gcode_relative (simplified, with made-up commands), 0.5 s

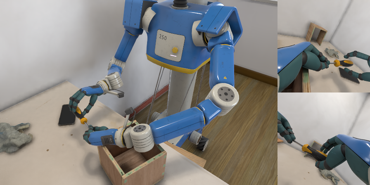R 633 -115 863, 79 3 -61, 61 -20 77, 40, tips 15 20 125, 24 75 125, 6 74 125. L 670 1 859, -28 -88 -38, -95 31 -2, 0, tips 13 -42 124, 23 -46 124, 7 -52 126. Base. Camera 1004 483 1443, -64 -49 -59, -61 79 0

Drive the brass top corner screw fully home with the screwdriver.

T1 G91 G1 X-1.9 Y0.7 Z-1.8 A-5.7 B-16.3 C0.6 S13.3
T1 M100 (thumb) 0.1 3.5 -0.4
T1 M100 (index) -0.3 -7.2 0.0
T1 M100 (middle) 0.0 -4.4 -0.4
